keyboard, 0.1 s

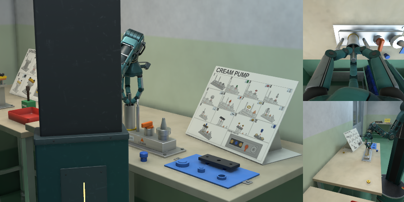R -81 389 1766, 0 100 0, 24 0 -97, 7, tips 0 -12 152, 10 6 153, -11 6 152. Base. Camera 1397, 0 22 98, 100 0 0

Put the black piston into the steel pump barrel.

> r1 index 1 1 0 middle -1 1 0
